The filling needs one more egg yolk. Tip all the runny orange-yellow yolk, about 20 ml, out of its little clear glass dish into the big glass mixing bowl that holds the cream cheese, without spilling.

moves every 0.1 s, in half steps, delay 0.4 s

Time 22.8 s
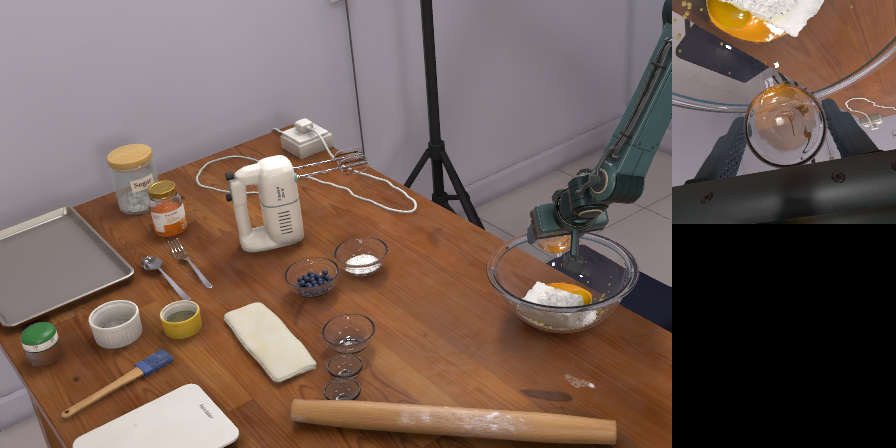C530 R569721603492573568401500489073

R505496504463516500500
R503496502463516503500
R503496502462518505500
R503494502462518505500
R503492502461518506500
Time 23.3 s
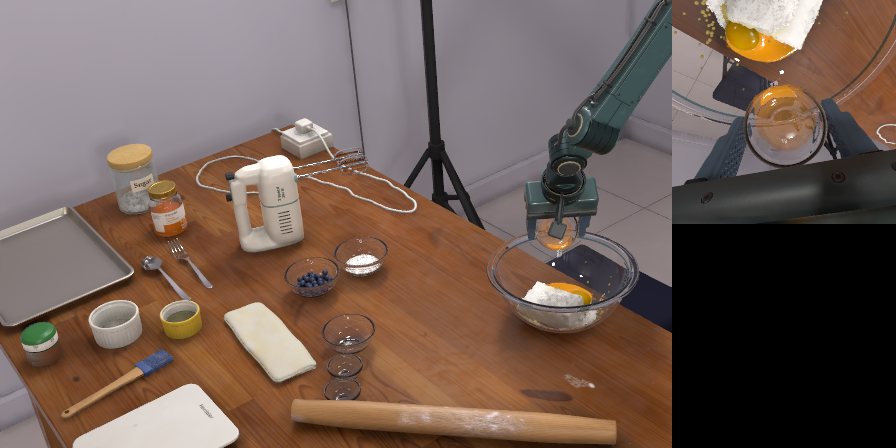C530 R570721604501591542400500504073

R499492504464518509500
R492492507464520509500
R476492512467522508500
R464492518469526509500
R448494527472528512500
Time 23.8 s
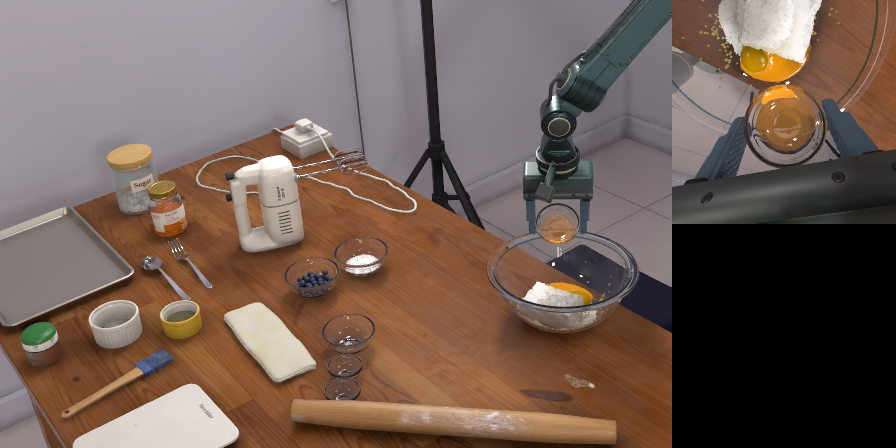C530 R571720605501600508402500520073

R435492535473530513500
R419492540476532512500
R408494544480534510500
R400500549482536511500
R399506550483536513500
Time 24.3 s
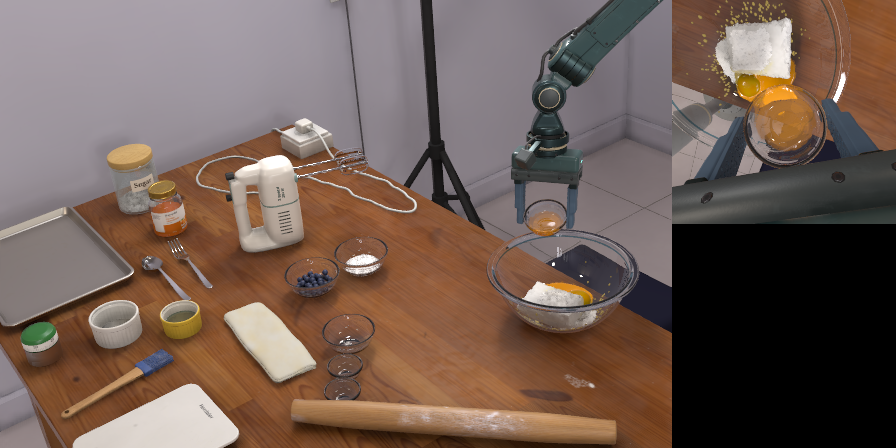C530 R565718608493598484408500538073

R401522551485536514500
R410540546488536513500
R434566533492532511500
R459588522494524508500
R482598511496518505500
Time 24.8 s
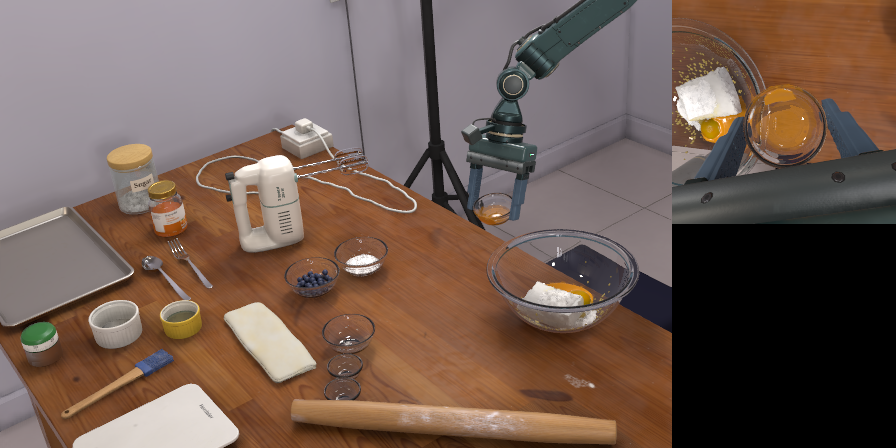C530 R542718619477593471422500563073

R492594507499512504500
R499578502500508503500
R500564500
R500544500
R500530500
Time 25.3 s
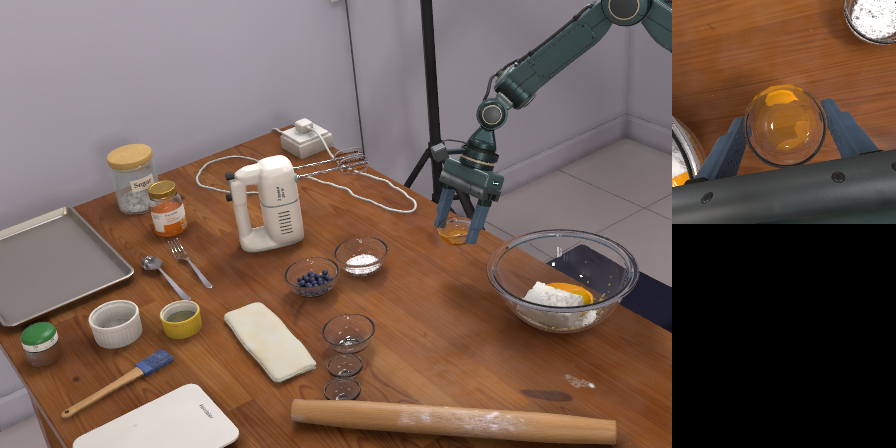C530 R528734627463588471439501579073

R500516500
hold
hold
hold
hold
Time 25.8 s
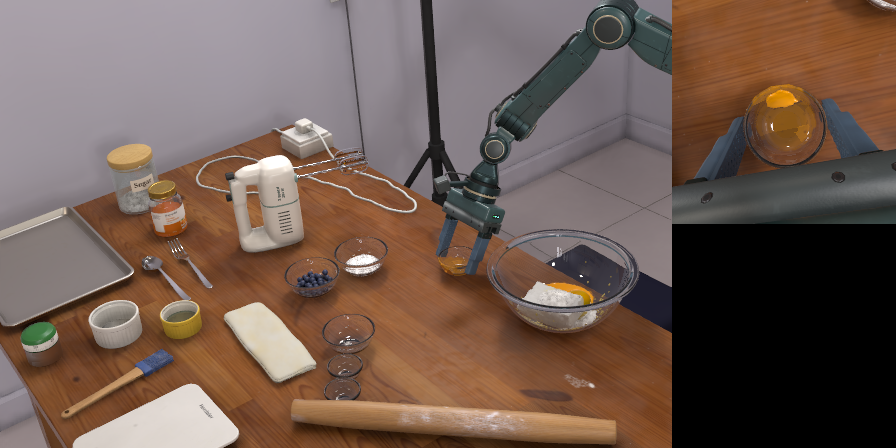C530 R527749627461588473442500582073

hold
R500500500500500500537
hold
hold
hold
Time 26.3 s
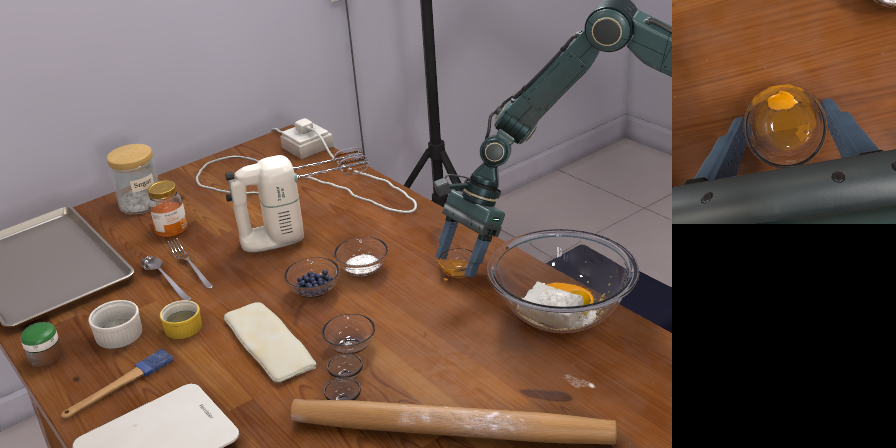C530 R527750627461588473442500582073

hold
hold
hold
R502490501
R503472502
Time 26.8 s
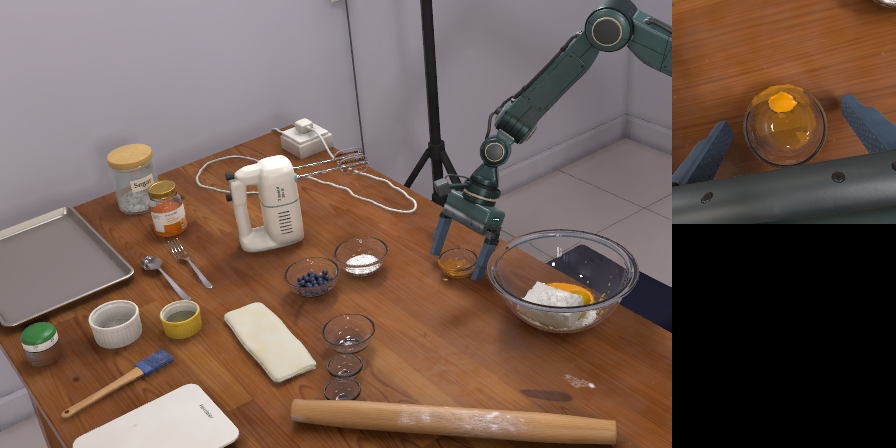C530 R527750627461588473442500582110

R505448504
R506430505500500497500
R508416506501500496500
R508408506505500494500
R506406505506500492500
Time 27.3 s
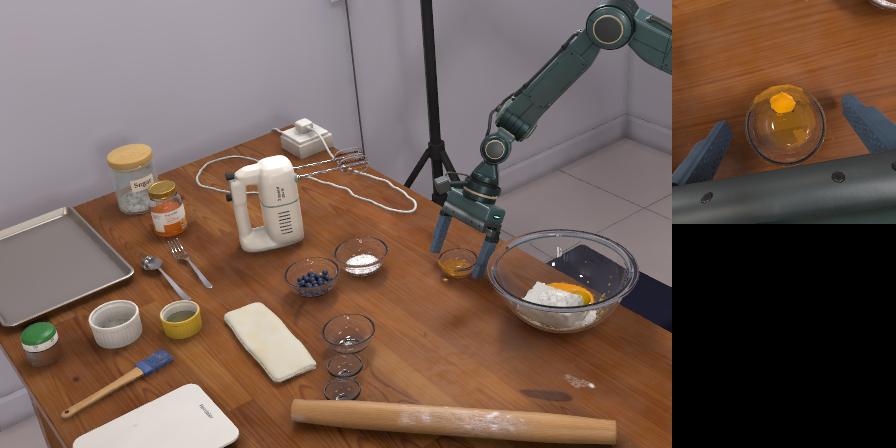C530 R528746627461588473442500582110

R504408501506500492500
R503424502506500492500
R502444501505500494500
R502468501
hold
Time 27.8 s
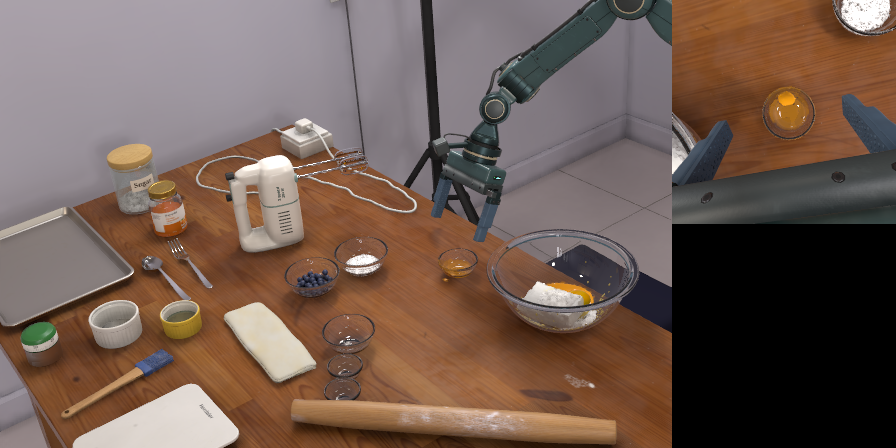C530 R529725629465590475442500582110

hold
hold
hold
R500500500
hold
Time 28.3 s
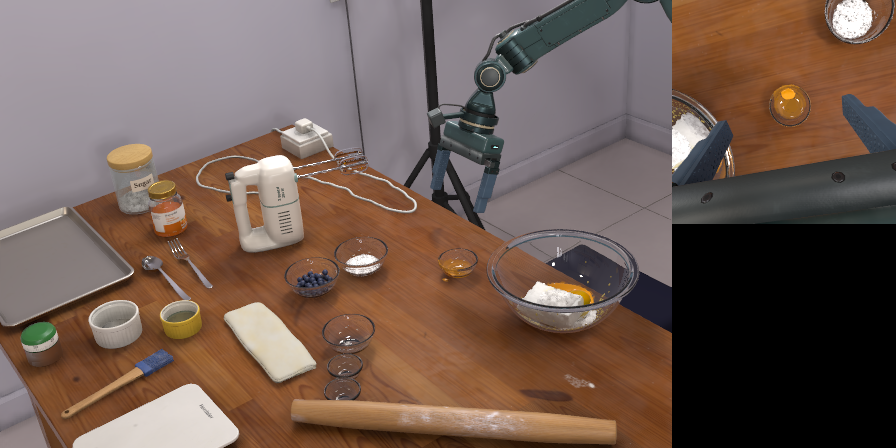C530 R530715629468592478442500582110

hold
hold
hold
hold
hold
